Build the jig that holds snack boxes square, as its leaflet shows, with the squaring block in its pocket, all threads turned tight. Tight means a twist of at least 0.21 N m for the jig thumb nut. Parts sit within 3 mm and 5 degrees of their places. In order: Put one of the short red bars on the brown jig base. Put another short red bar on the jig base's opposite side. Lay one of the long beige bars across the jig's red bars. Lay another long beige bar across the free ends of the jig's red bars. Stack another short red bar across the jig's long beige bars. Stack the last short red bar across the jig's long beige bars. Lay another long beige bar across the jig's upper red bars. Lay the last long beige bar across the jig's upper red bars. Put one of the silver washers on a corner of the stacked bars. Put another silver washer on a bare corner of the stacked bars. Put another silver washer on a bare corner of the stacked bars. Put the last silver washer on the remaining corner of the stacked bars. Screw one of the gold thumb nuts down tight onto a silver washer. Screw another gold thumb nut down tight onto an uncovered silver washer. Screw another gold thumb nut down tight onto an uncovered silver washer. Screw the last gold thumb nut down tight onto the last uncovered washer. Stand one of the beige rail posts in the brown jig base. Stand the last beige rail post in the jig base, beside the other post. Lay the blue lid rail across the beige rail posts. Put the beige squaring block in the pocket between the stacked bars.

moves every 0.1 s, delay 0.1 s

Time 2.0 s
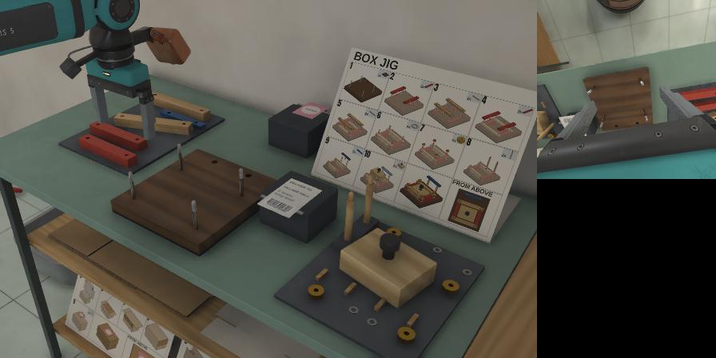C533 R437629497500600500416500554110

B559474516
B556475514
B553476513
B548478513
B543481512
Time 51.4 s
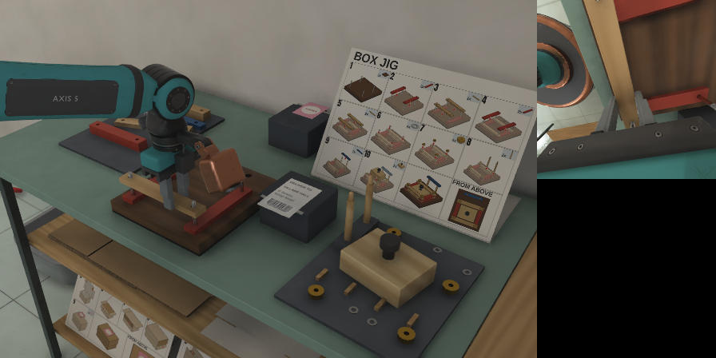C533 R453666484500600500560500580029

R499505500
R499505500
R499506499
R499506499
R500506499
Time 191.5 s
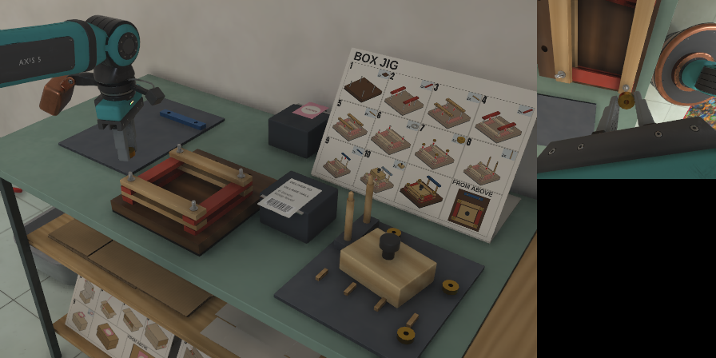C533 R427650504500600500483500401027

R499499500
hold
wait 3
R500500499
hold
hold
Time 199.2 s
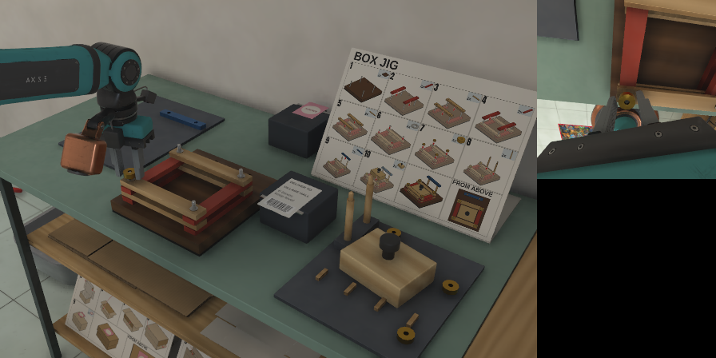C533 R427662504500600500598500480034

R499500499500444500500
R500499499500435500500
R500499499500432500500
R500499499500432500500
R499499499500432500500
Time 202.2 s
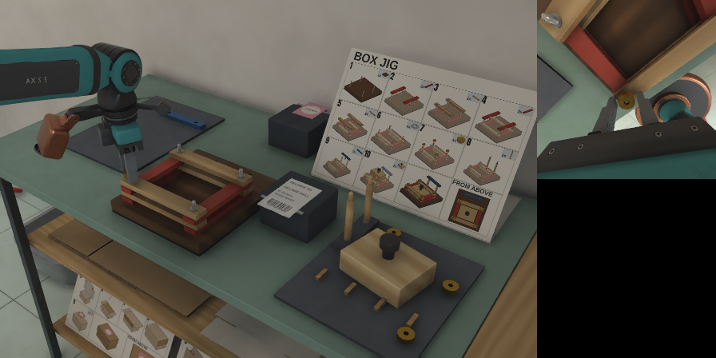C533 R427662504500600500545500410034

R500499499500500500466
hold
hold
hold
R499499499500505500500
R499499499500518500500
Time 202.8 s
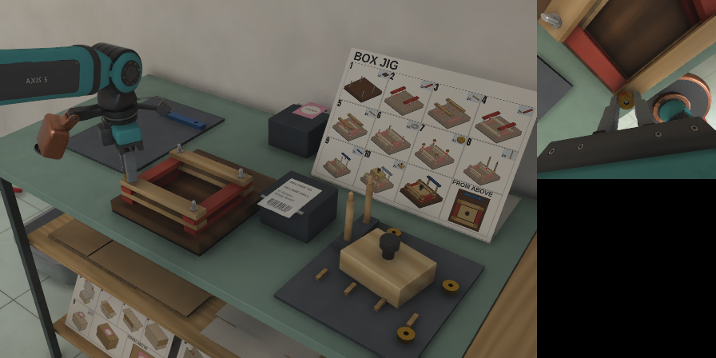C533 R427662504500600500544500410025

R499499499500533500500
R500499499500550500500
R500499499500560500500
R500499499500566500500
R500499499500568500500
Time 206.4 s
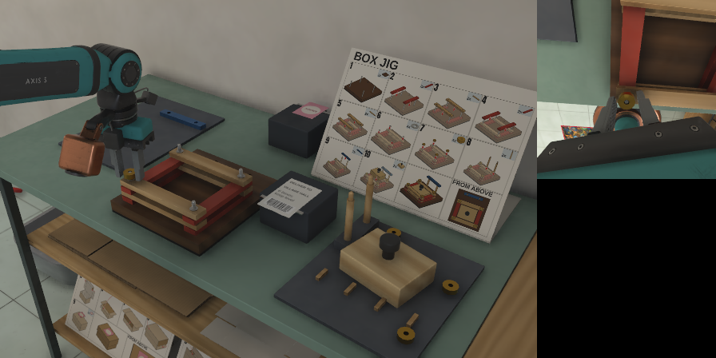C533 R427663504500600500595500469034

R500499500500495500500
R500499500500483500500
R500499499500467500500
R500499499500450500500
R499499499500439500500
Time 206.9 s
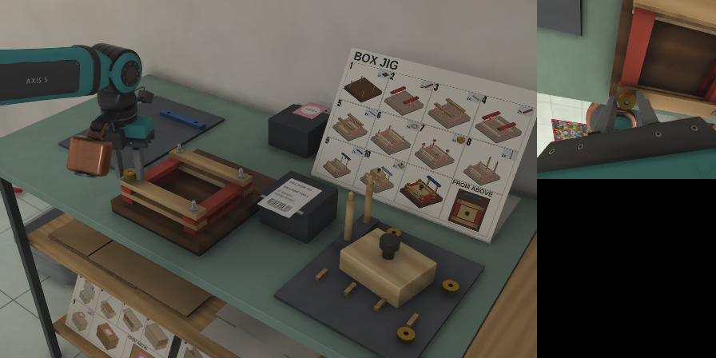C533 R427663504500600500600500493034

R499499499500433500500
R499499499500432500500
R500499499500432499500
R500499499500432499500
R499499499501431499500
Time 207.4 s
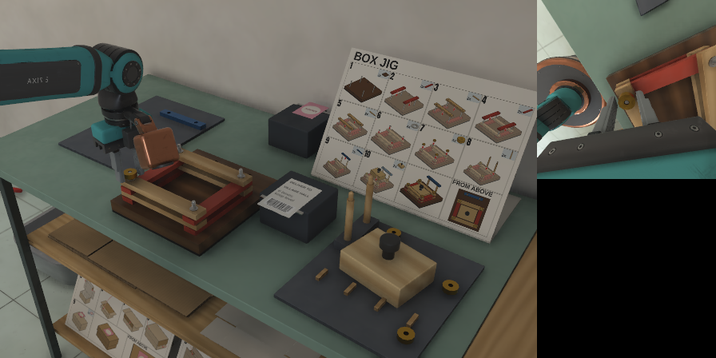C533 R427663504500600500559500581034

R499499499501431500500
R499499499500431500500
R500499500500432500500
R500499500500432500500
R500499499501432500500
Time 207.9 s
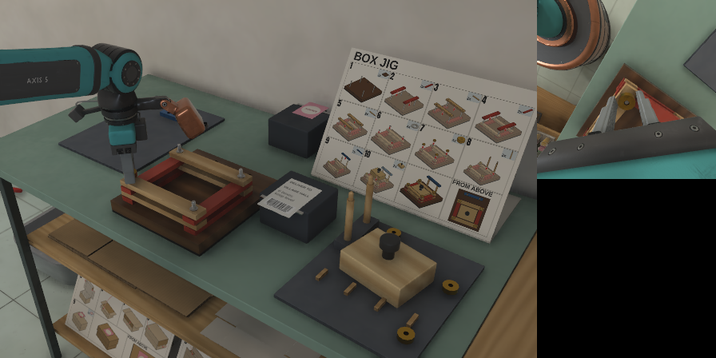C533 R427663504500600499460501592034

R500499499501431500500
R499499499501431500500
R499499499500431500500
R499499499500432500500
R500499499500432500500
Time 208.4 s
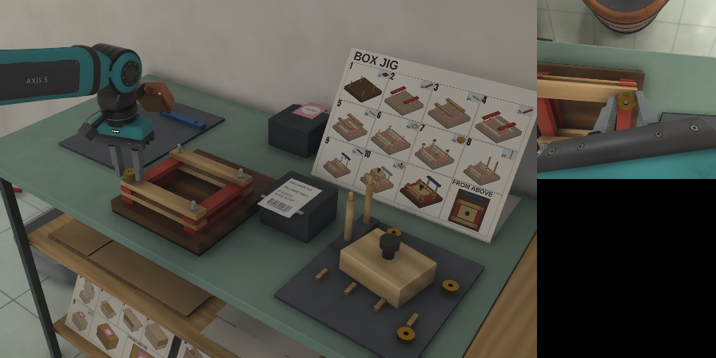C533 R427663504501600500401501511034

R500499499500432501500
R500499499500431501500
R500499499500431501500
R500499500500432500500
R500499500500432500500
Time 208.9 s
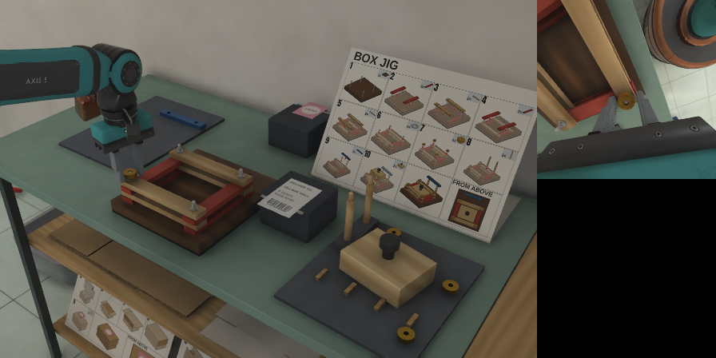C533 R427663504500600500440500420034

R499499500500432500500
R499499499499435500500
R499499499499444500500
R500499499499457500500
R500499499500475500500
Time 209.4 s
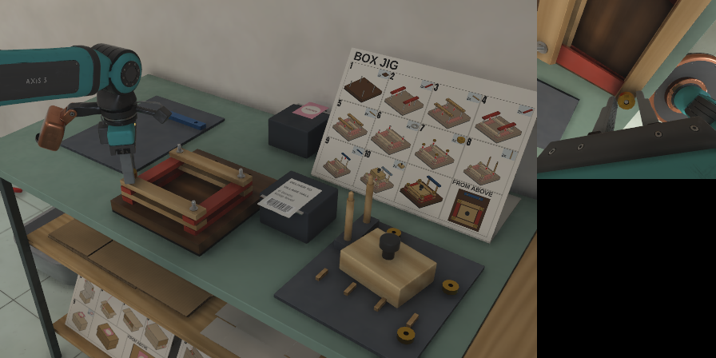C533 R427663504500600500531500405034

hold
hold
hold
R500499500500501500466
hold
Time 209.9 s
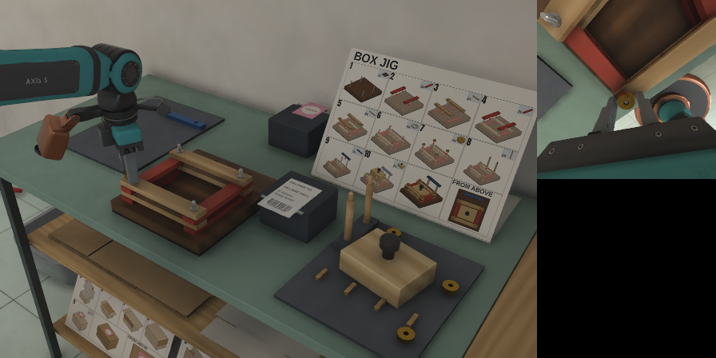C533 R427663504500600500545500411033

hold
R500499500500500500500
R500499500500501500500
R500499500500511500500
R500499499500525500500
R500499499500542500500
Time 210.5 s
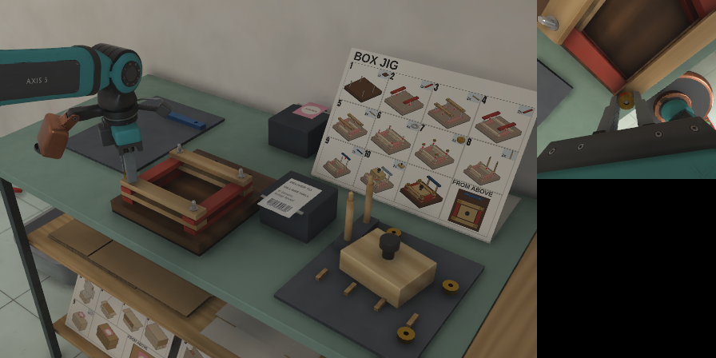C533 R427663504500600500534500406025

R500499499500556500500
R500499499500564500500
R500499500500568500500
R500499500500568500500
R500499499500568500500
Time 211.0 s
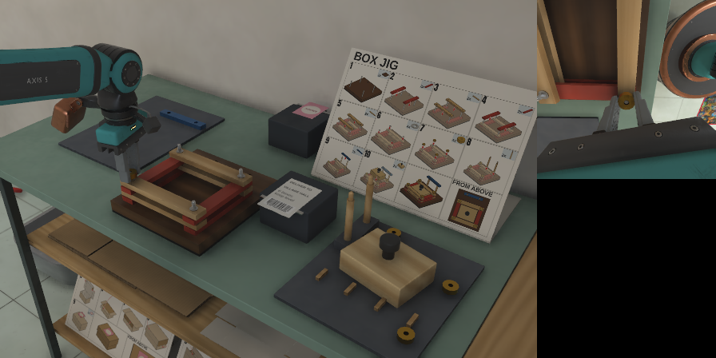C533 R427663504500600500445500417025

R500499499501568500500
R500499499501569499500
R500499499500569499500
R500499499500569499500
R500499499500568499500
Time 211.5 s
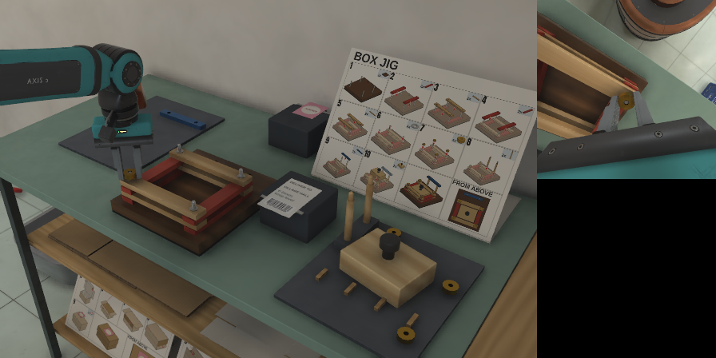C533 R427663504500600500400500506025

R500499499500568499500
R500499499500568499500
R500499499500569499500
R500499499500569500500
R499499499500569500500
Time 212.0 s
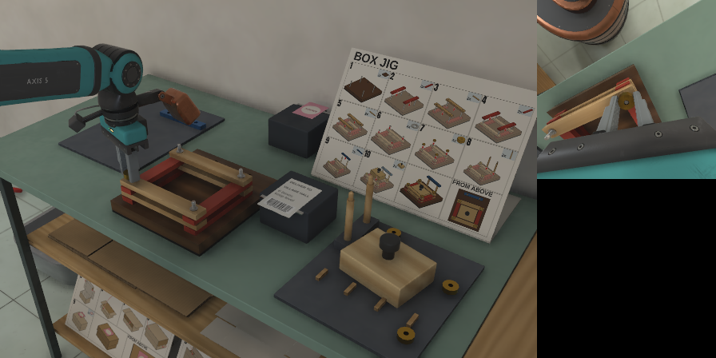C533 R427663504500600500455500589025

R499499499500568500500
R499499499500568500500
R499499499500568500500
R500499499500569500500
R500499499500569500500
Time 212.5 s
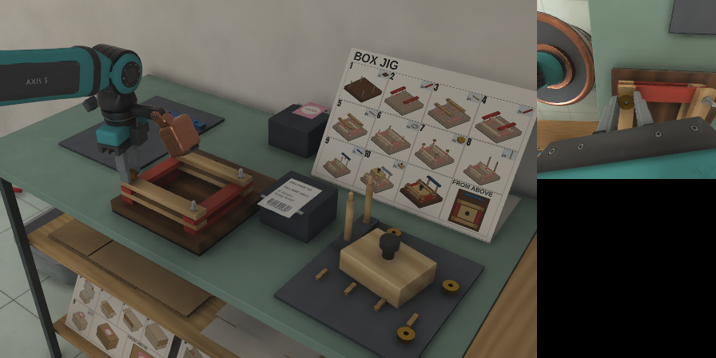C533 R427663504500600500554499584025

R500499500500569500500
R499499500500568500500
R499499500500568501500
R499499500500561501500
R500499500500551501500
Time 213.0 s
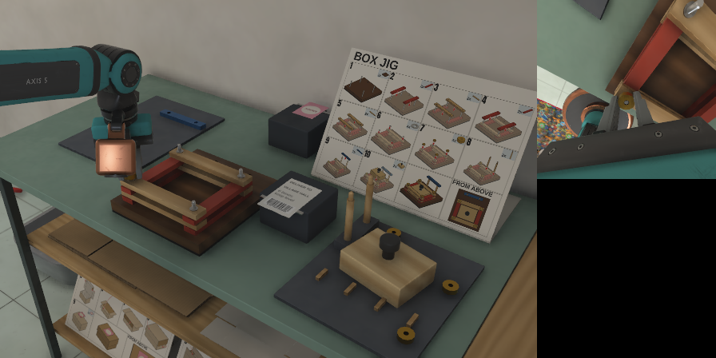C533 R427663504501600500600499498025

R500499499500533500500
R500499499500517500500
hold
hold
hold
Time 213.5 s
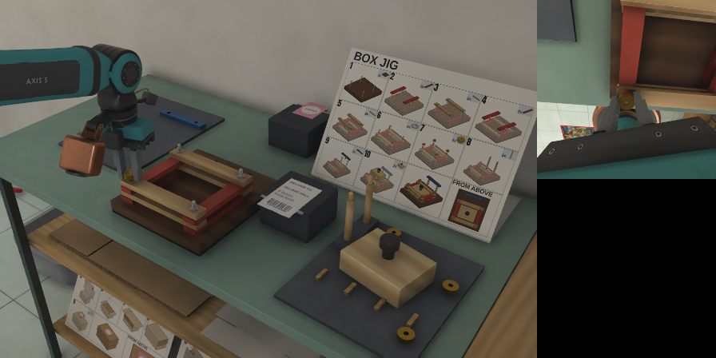C533 R427663504500600500595500468025

R499499500500500500510
R499499500500500500509
R499499499500499500500
R500499499500489500500
R500499499500475500500
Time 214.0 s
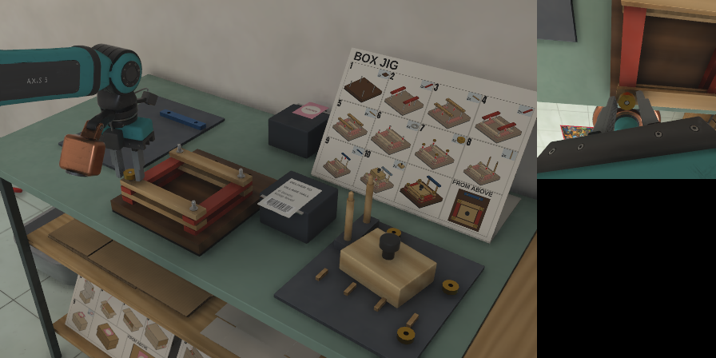C533 R427663504500600500596500472034

R500499499500457500500
R499499499500444500500
R499499499500436500500
R499499500500433500500
R500499500500431500500
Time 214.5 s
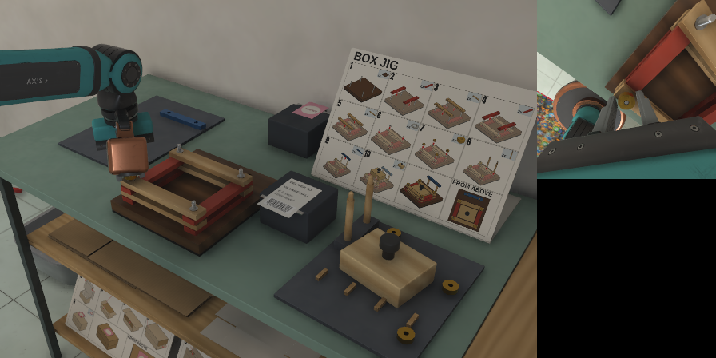C533 R427663504500600500587500550034

R500499499500431500500
R500499499500431500500
R499499499501432500500
R499499499501432500500
R499499499501432500500
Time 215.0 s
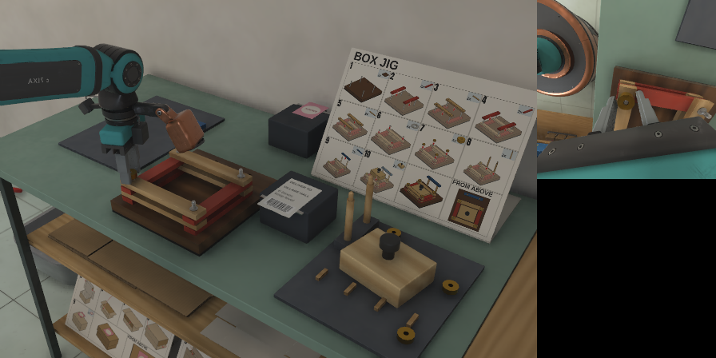C533 R427663504499600500501500600034

R500499499501431499500
R500499499501431499500
R500499499500431500500
R499499499500432500500
R500499500500432500500
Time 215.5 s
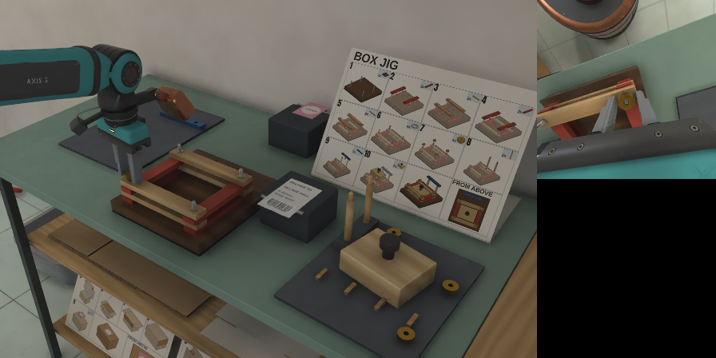C533 R427663504500600499414501550034

R499498499501432500500
R500498499500431501500
R500499499500431501500
R500500499500431500500
R499499499500432500500
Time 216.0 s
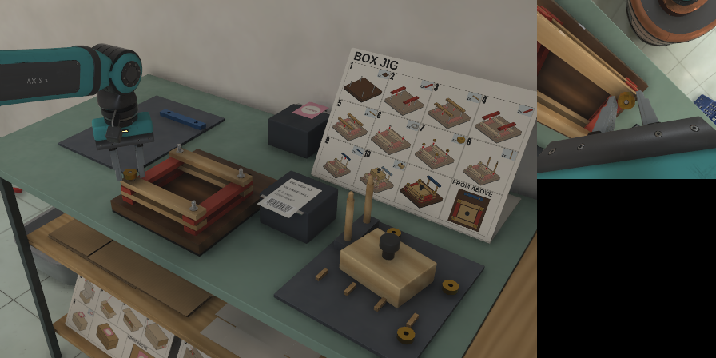C533 R427663504500600500413500451034

R499499499500432500500
R500499500500432500500
R500499500499432500500
R500499499499432500500
R499499499499439500500
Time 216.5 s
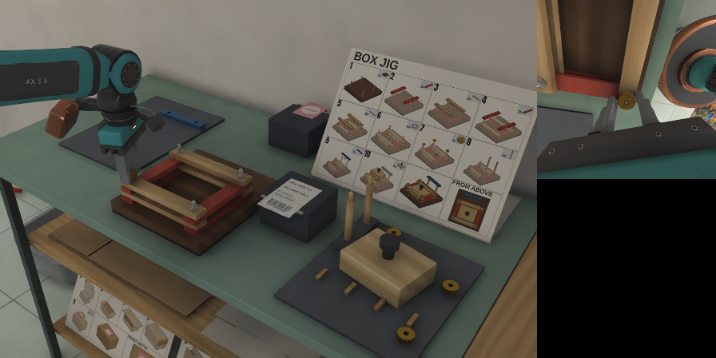C533 R427663504501600500498500400034

R500499499500449500500
R499499499500467500500
R500499499500483500500
hold
hold
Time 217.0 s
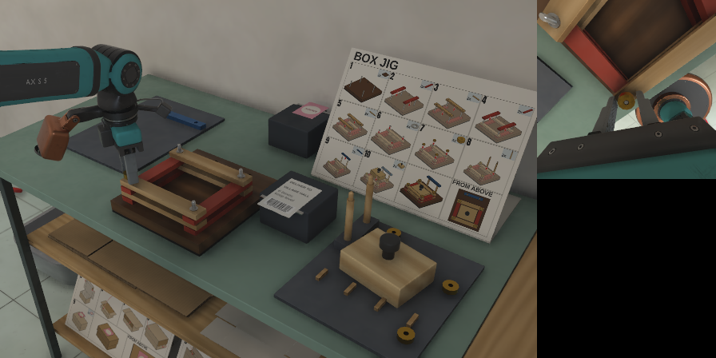C533 R427663504500600501545500411034

hold
R499499500500501500466
hold
hold
hold
R499499499500505500500
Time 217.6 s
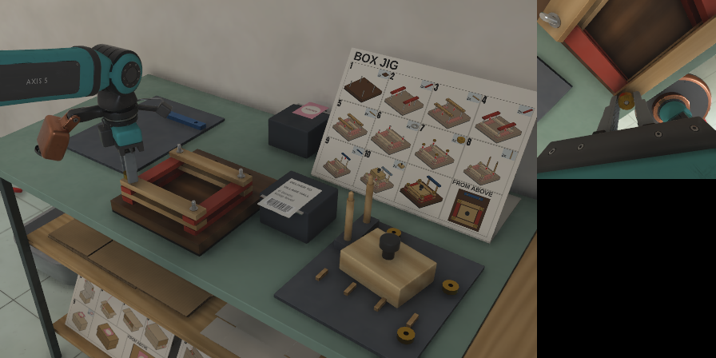C533 R427663504500600500545500411025

R499499499500517500500
R499499499500533500500
R499499499500550500500
R499499499500561500500
R499499499500566500500
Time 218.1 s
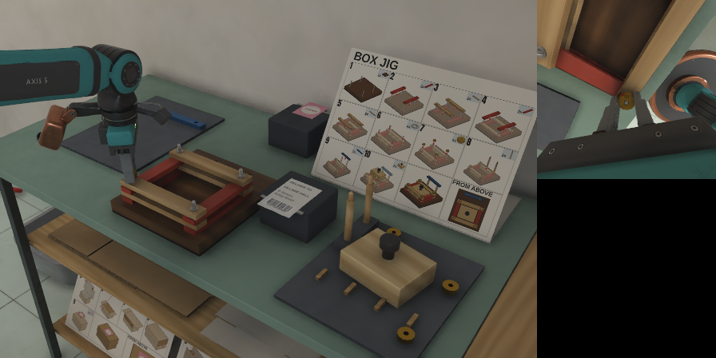C533 R427663504500600500503500400025

R499499500500568500500
R499499500500568500500
R499499500501569500500
R499499500501569500500
R499499500501569500500
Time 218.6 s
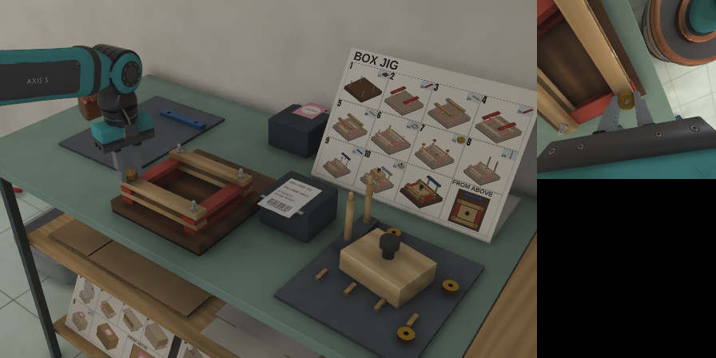C533 R427663504500600499410500456025

R499499500501568500500
R500499500501568500500
R500499500501568500500
R500499500501569499500
R500499500500569499500
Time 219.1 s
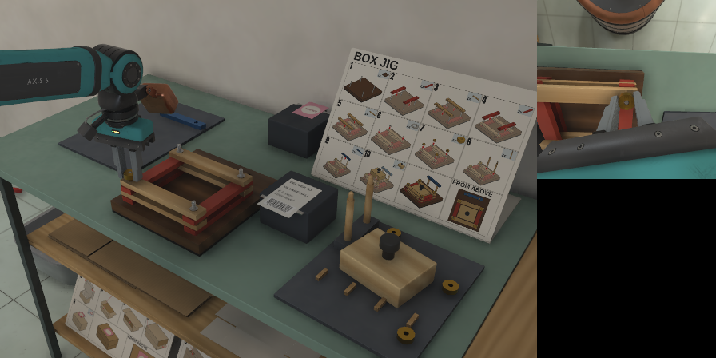C533 R427663504500600500416500555025

R500499500500569499500
R500499500500568499500
R500499500500568499500
R500499500500568499500
R500499500500569499500
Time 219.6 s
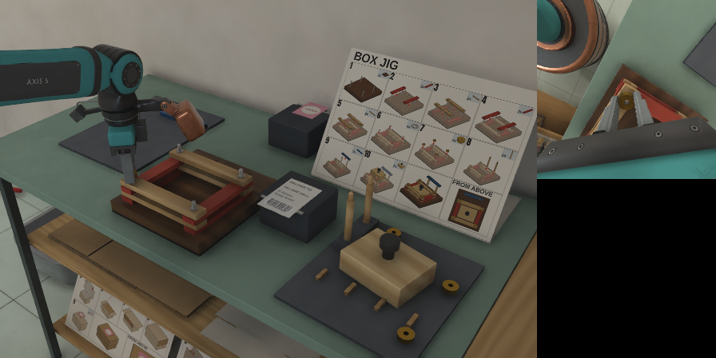C533 R427663504500600500505500600025

R500499500500569500500
R500499499500569500500
R500499499500568500500
R500499499500568500500
R500499499500568500500
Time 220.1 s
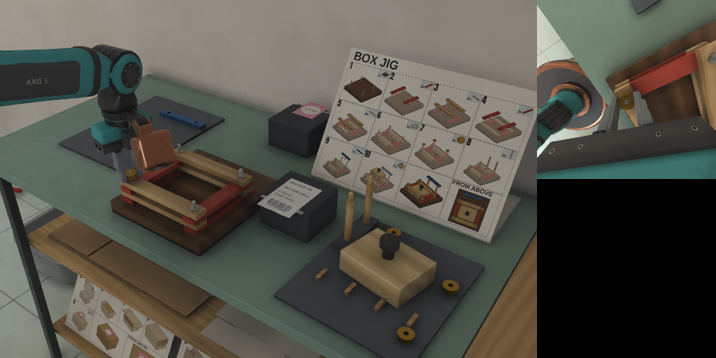C533 R427663504500600500589500546025

R500499499500565500500
R500499499500557500500
R500499499500543500500
R499499499500525500500
hold
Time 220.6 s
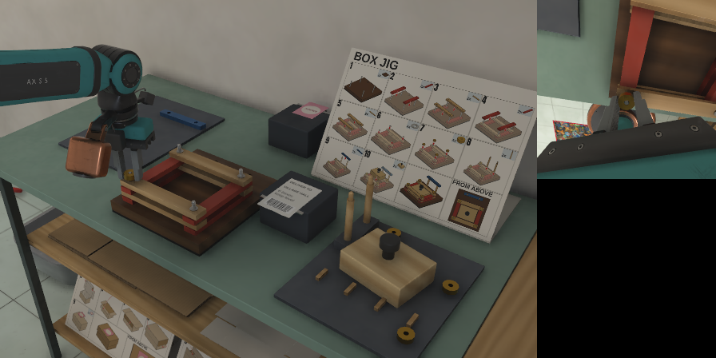C533 R427663504500600500596500471025

hold
hold
hold
R500499499500500500510
R500499499500500500509
hold
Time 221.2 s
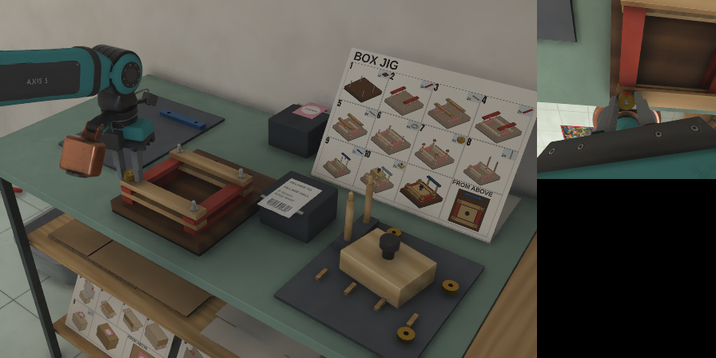C533 R427663504500600500595500469034

hold
R499499500500495500500
R499499500500482500500
R499499499500466500500
R500499499500450500500
R500499499500440500500
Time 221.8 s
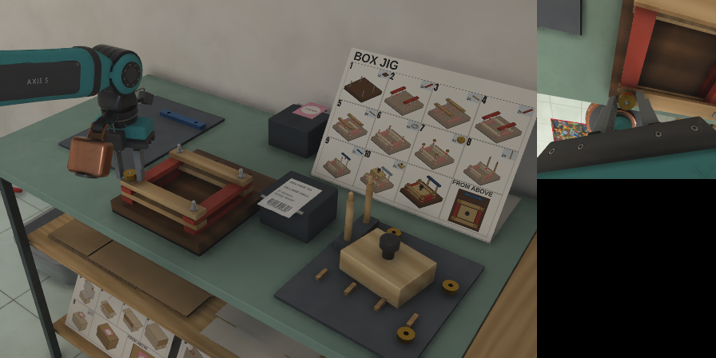C533 R427663504500600500600500494034

R500499499500434500500
R499499499500432500500
R499499499500431500500
R499499500501431499500
R499499500501431499500
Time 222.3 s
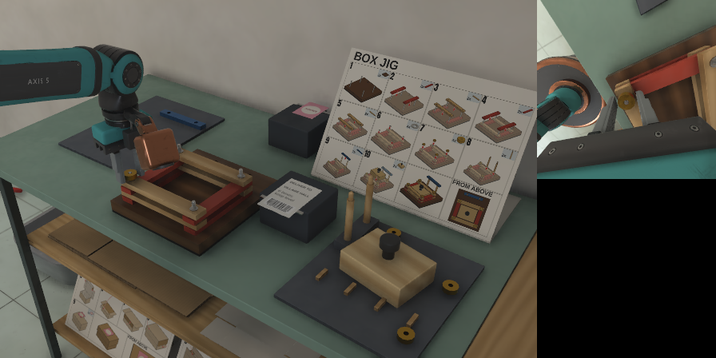C533 R427663504499600499559501581034

R499499499501432499500
R500499499500432500500
R500499499500432500500
R500499499500431500500
R499499499501431500500
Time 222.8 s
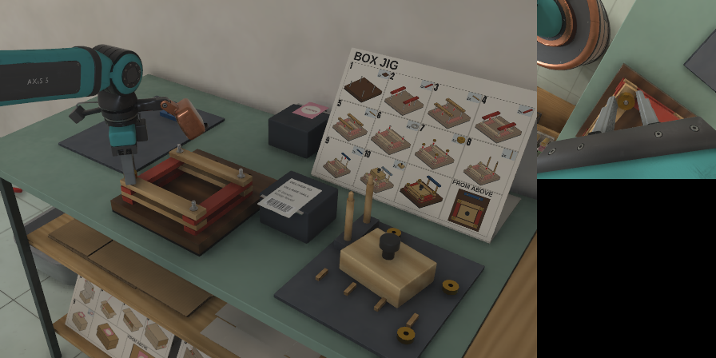C533 R427663504500600499460500592034

R499499499501432500500
R500499499500432500500
R500499499500432500500
R500499499500431500500
R500499499500431500500
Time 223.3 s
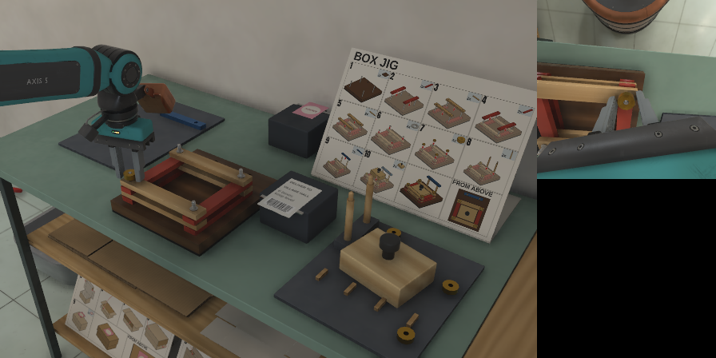C533 R427663504500600500401501511034

R500499499500431501500
R500499499500432501500
R500499500500432501500
R499499500500432500500
R499499499500431500500
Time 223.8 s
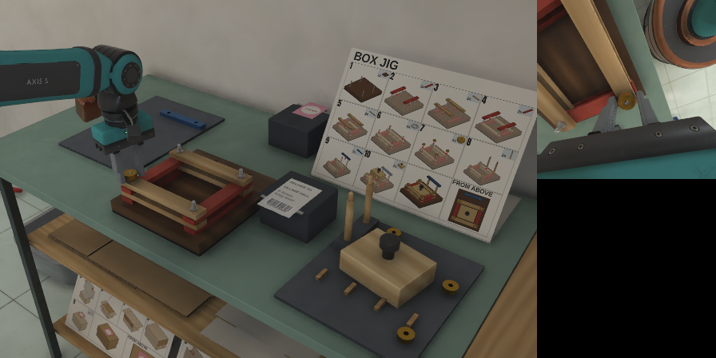C533 R427663504500600500440500420034

R499499499500431500500
R500499499499435500500
R500499500499444500500
R500499500499458500500
R499499499500476500500
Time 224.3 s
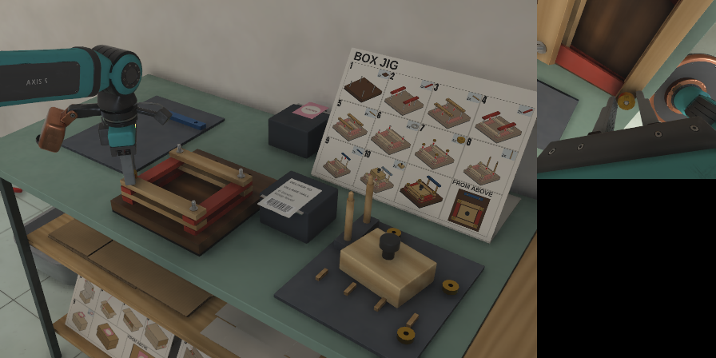C533 R427663504500600500525500403034

R499499499500490500500
hold
hold
R500499499500500500466
hold
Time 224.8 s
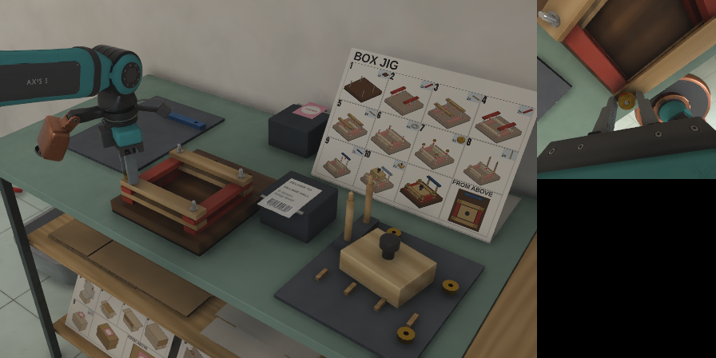C533 R427664504500600500545500411034

hold
hold
R499499499500501500500
R499499499500511500500
R499499499500525500500
R499499499500542500500
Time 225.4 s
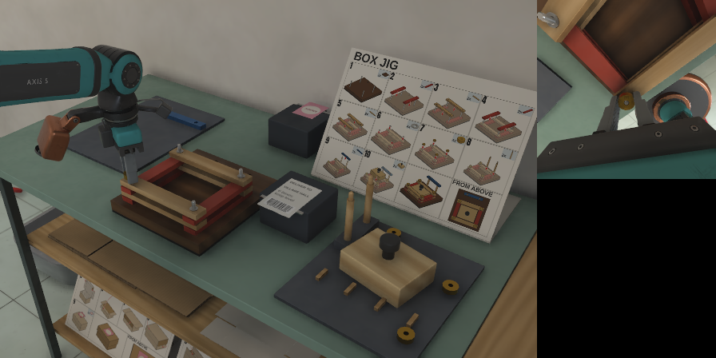C533 R427664504500600500539500408025

R500499499500555500500
R500499499500563500500
R500499499500566500500
R499499499500567500500
R499499500500567500500
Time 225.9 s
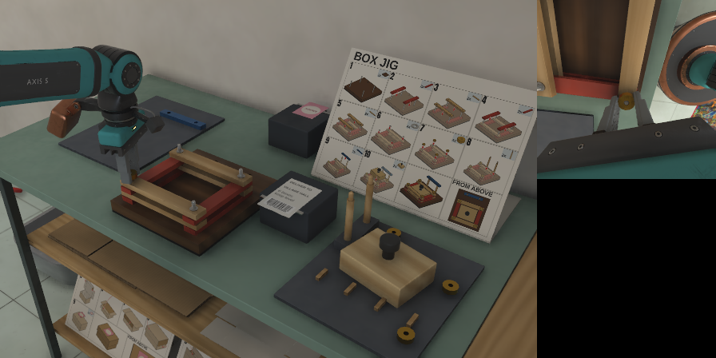C533 R427664504500600500455500411025

R499499500500568500500
R500499500500568500500
R500499500501567500500
R500499499501567500500
R500499500501567499500
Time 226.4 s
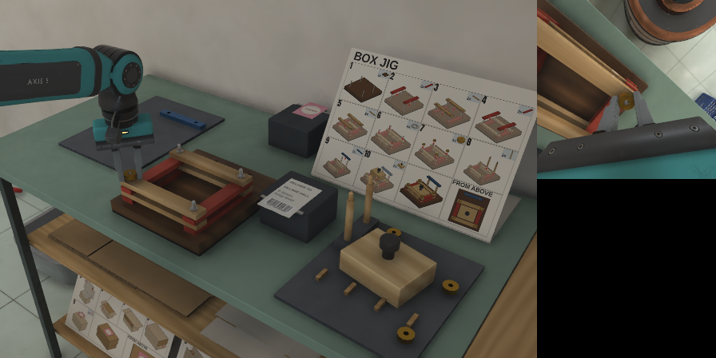C533 R427664504500600500400500492025

R500499500500567499500
R500499500500567499500
R500499500500568499500
R500499499500568499500
R500499499500567500500
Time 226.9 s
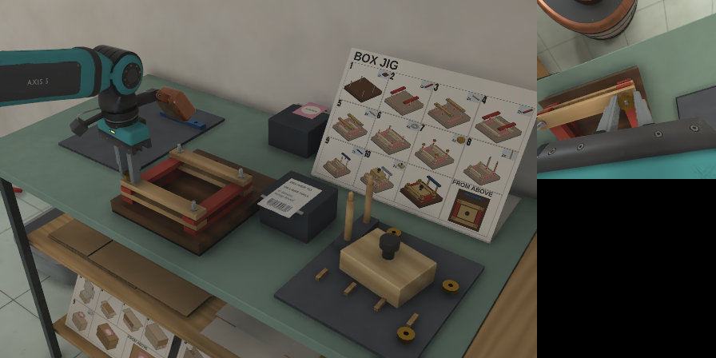C533 R427664504500600500442500581025

R500499499500560500500
R500499499500550500500
R500499499500533500500
hold
R500499499500506500500
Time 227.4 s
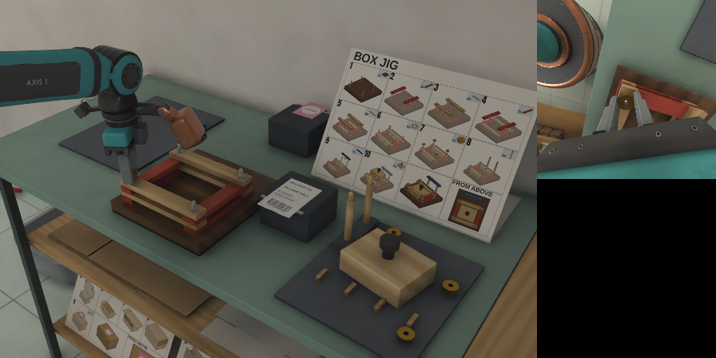C533 R427664504500600500513500599025

hold
hold
hold
R500499499500506500500
R500499499500512500500
R500499499500516500500
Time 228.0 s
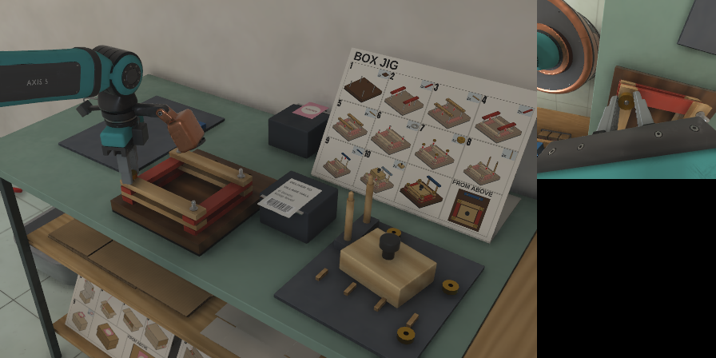C533 R427664504500600500518500598025

R500499499500516500500
R500499499500512500500
hold
hold
hold
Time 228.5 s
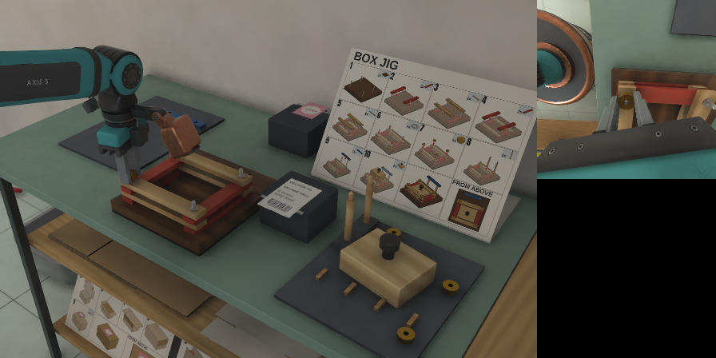C533 R427664504500600500534500594025

hold
R499499499500501500511
hold
hold
hold
hold
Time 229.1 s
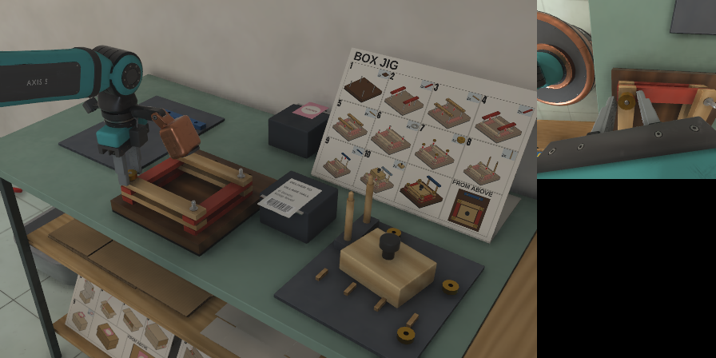C533 R427664504500600500535500594036

hold
R500493500
R501486499
R505477496500499500500
R512472490500496500500
R526476479500491500500
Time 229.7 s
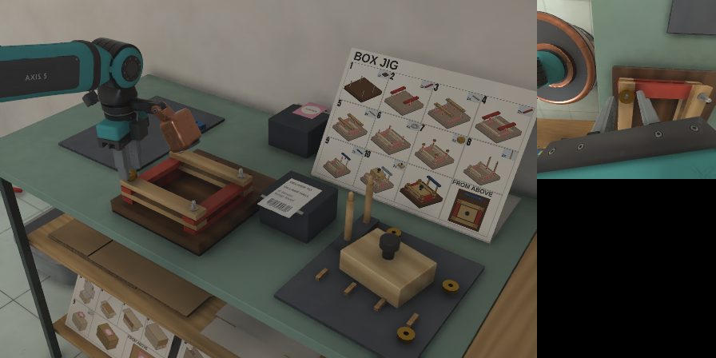C533 R428659503500600500535500594036

R540486469500487500500
R549494462500484499500
R553498460500483499500
R553500459499483499500
R554502459499483499500
